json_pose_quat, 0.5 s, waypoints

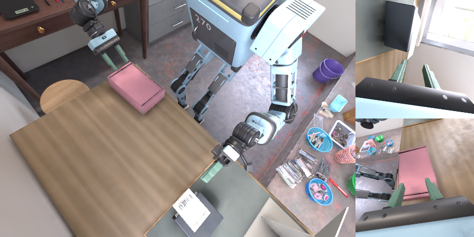R 488 -162 876, -10 76 -65, 99 13 0, 54. L 564 403 880, 98 1 -22, 22 0 98, 42. Base. Camera 741 332 1448, -40 -23 -89, -71 69 15
{"right": {"position": [0.488, -0.162, 0.876], "rotation": [0.317, -0.600, -0.681, -0.275], "gripper": 0.054}, "left": {"position": [0.564, 0.403, 0.880], "rotation": [0.438, 0.552, 0.553, 0.445], "gripper": 0.042}, "base": [0.000, 0.000, 0.000]}

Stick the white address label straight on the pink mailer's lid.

{"right": {"position": [0.488, -0.161, 0.875], "rotation": [0.319, -0.599, -0.681, -0.275]}, "left": {"position": [0.586, 0.398, 0.854], "rotation": [0.439, 0.555, 0.550, 0.442], "gripper": 0.032}}
